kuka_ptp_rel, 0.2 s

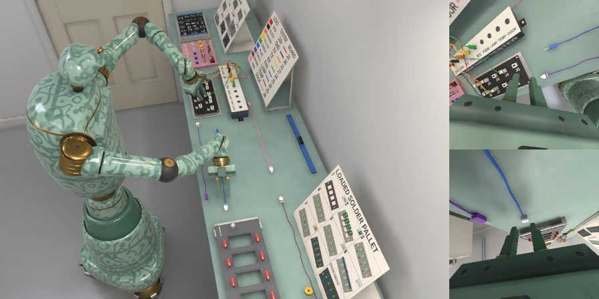R joints 73 2 -88 48 96 -141 15, 552 -187 47, -1 -71 -70, 100 -5 4, 26. L joints 114 55 -119 114 98 -87 52, 496 309 172, 30 18 -94, -54 -78 -32, 22. Torso joints 344. Base. Camera 531 -1250 1448, 2 68 -73, 100 -8 -5

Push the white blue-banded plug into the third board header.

R: PTP_REL {A1 -0.72, A2 -3.48, A3 -0.76, A4 -6.32, A5 -3.34, A6 2.43, A7 -5.57}
L: PTP_REL {A1 -0.02, A2 0.06, A3 0.00, A4 0.00, A5 -0.03, A6 0.04, A7 -0.07}
